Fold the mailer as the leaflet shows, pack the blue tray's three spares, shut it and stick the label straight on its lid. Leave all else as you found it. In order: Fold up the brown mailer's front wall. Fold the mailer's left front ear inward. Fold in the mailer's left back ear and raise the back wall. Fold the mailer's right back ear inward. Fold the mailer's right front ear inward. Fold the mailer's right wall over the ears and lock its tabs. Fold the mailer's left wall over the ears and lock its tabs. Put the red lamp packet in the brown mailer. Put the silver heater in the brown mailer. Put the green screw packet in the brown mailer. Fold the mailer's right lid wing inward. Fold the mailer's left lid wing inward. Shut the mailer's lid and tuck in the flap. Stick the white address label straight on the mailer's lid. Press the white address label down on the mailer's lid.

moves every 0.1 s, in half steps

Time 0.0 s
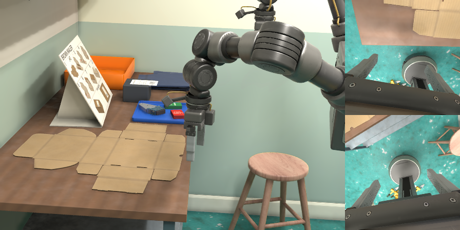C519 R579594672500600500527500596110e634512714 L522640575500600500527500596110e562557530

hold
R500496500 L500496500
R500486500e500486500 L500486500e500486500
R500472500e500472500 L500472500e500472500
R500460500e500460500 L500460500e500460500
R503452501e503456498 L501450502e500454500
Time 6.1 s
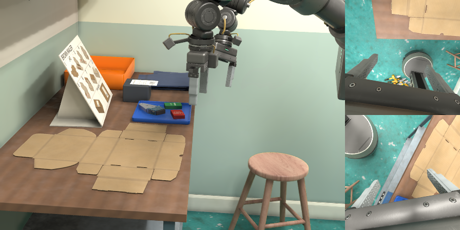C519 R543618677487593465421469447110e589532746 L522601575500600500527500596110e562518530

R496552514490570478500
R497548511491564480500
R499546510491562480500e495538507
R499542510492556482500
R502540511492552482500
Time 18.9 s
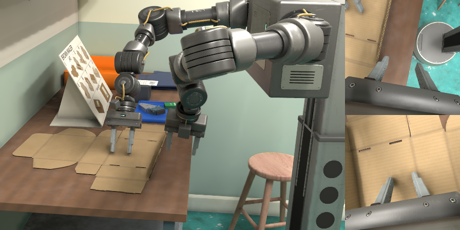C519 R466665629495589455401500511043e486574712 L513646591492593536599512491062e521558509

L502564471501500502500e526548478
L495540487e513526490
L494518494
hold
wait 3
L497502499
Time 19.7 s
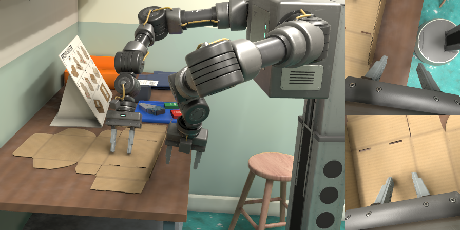C519 R466665629495589455401500511043e486574712 L514655587491593537599513491069e525565505

L498504501
hold
hold
hold
L488516503
L477528504
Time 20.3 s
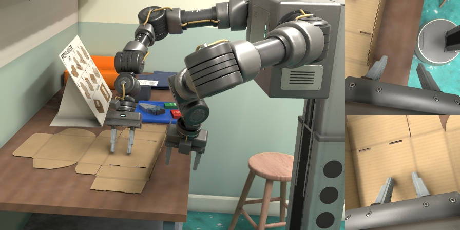C519 R466665629495589455401500511043e486574712 L513657588491593537599513492069e524566506

L455530505
L434522506
L423506515500502496500
L421492527499502494500
L434484550498502489500e445476562
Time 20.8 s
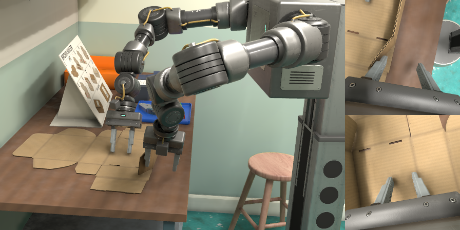C519 R466665629495589455401500511043e486574712 L497659592494593536599510490069e518567513

L454488568499502487500e439482579
L481494576499502487500
L502500571498502489460
L503506554498502492460
L492508537498502497460
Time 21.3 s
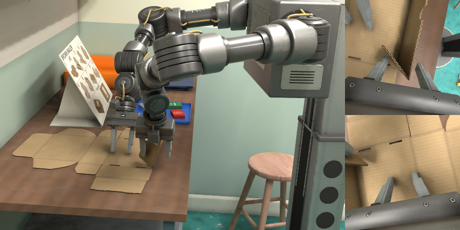C519 R466665629495589455401500511043e486573712 L494657609504594535599500489056e506565530

L482508524499500498460
L480508518500500500460
L484506512500500500490
L491504505500500500490
L496502500500500500494
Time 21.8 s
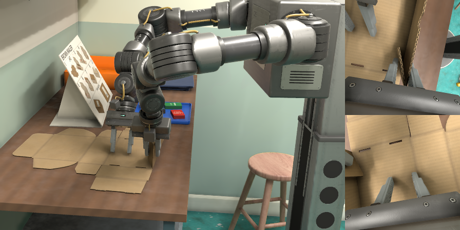C519 R466665629495589455401500511043e486573712 L492658612504594534599500489014e503566535

L496502498
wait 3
L494502497500500500497
hold
hold
R504516500
R504496502 L495502496
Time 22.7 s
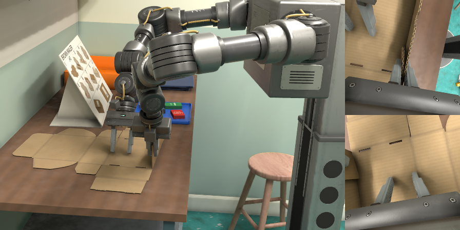C519 R466665629495589456401500511043e486573712 L492658612504594534599499489008e503566535

R503468505 L500502493500496500500
R505442504502498499532 L514502488501490502500
R522450494504492500500 L533502481500480500500
R544484479510484501500 L543502475500474500500
R555506468513478499500 L537502476500478500500
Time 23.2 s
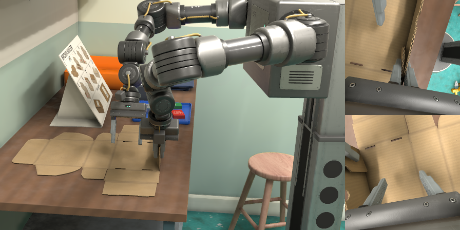C519 R470657629497591459400500506076e485567711 L497658609500594534600500501007e506567530

R554512466513476499500e497486439 L527502482500484500500e511502482
R543510475511482498500 L514502492e504496491
R530508485507488500500
R516512491
R508520493
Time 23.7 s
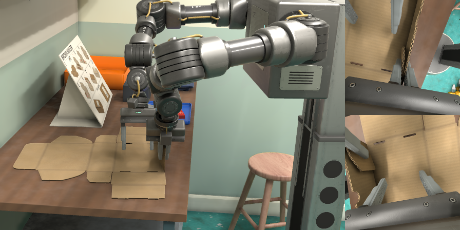C519 R480660622503594466400500492076e485565701 L500658607497594534600500508007e507567527

R500526496
R498528497 L500502500499500498540
R499528498 L500502500500500500540
R502526499 L499502498500500500540
R499522498 L493502492500500500540
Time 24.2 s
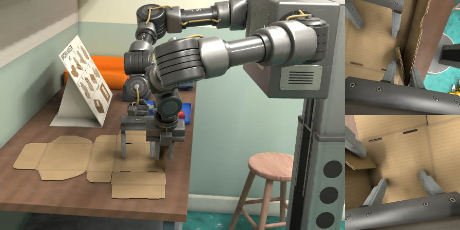C519 R480665622503594466400500492076e485570699 L500658607497594534600500508033e508567527

R499526498 L487502482499500498540
L485502470499500498529
L485502458
L490500443
L491498433
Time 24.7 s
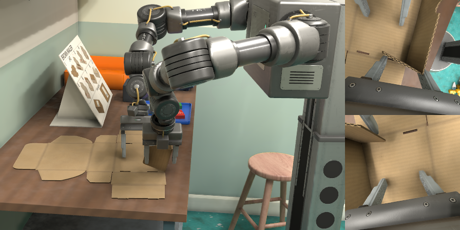C519 R480665622503594466400500492076e485570699 L498658597497594534600500508069e512566521

L480498433494504501500
L460500442487510501460
R501526497 L435500455478516501460e472462535
L417498465472520500460
R500526500 L410498469470522501460
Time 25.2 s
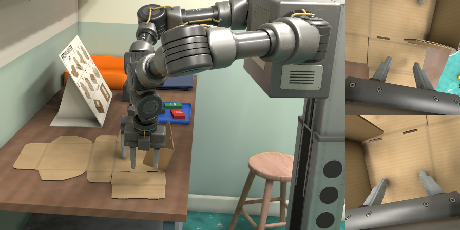C519 R480665622503594466400500492076e485570699 L485657584499598519600501496044e510559522

R499526498 L411500466470522501463
L408506461473524502500
L407512459476526502500
L411524454485528502500
L420532454493526500500
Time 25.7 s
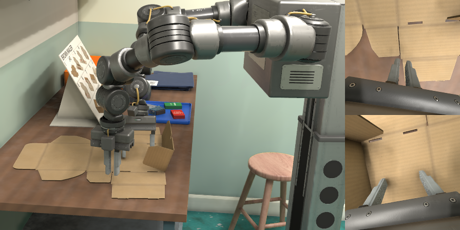C519 R480665622503594466400500492076e485570699 L463660575500600500597500474014e502557539

R500526500 L438532460498522501500
L458522476500514500500
L479512487500508500500
hold
hold
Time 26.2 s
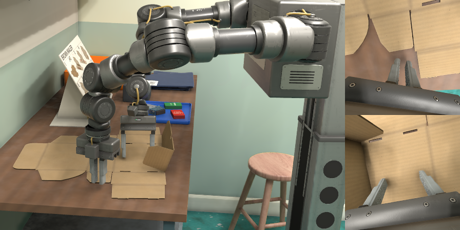C519 R480665622503594466400500492076e485570699 L456663570500600500594500465014e500560543

hold
hold
L496504498
L498506497
hold
L497504499
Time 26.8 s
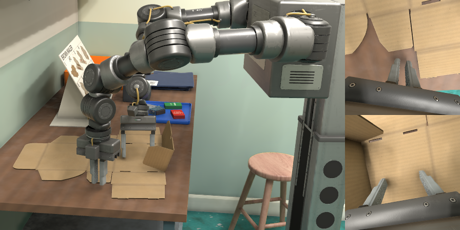C519 R480665622503594466400500492076e485570699 L456663570500600500594500465014e500560543

hold
hold
R501526497 L489506502500502500500
L483508507500504500500
L485518506500504500500
L491524505
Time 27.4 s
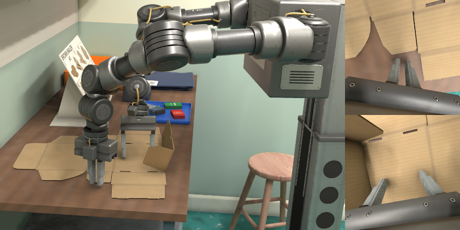C519 R480665622503594466400500492076e485570699 L454665571500600500593500463014e499562545

L496520505
L494510510
L495506515
L497504515
L497500511
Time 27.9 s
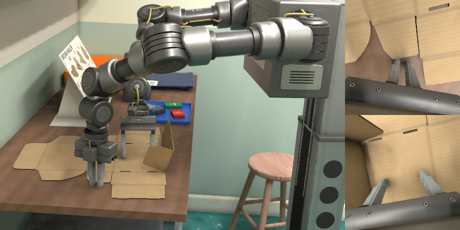C519 R480665622503594466400500492076e485570699 L454667573499600499593500463014e499563547

L498496513
R500526500 L497488515
L497480518504502500500
L496468525513502499500
L495458531522502499500
